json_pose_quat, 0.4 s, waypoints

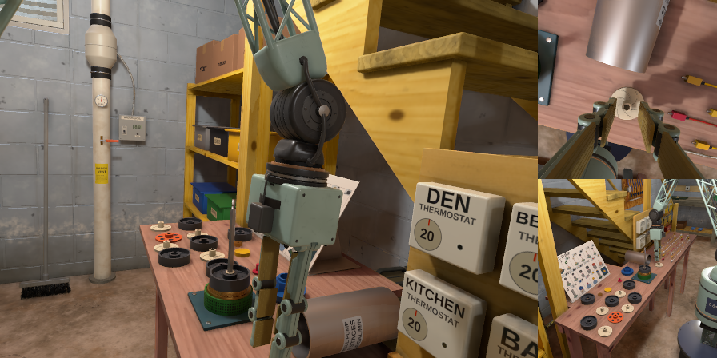R -52 -499 72, -2 9 -100, -99 -16 0, 39. Camera -472 -287 386, 90 -41 -15, -40 -91 7
{"arm": {"position": [-0.052, -0.499, 0.072], "rotation": [0.030, -0.761, 0.647, 0.035], "gripper": 0.039}}

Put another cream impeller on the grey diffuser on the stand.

{"arm": {"position": [-0.053, -0.490, 0.036], "rotation": [0.029, -0.761, 0.647, 0.035], "gripper": 0.009}}
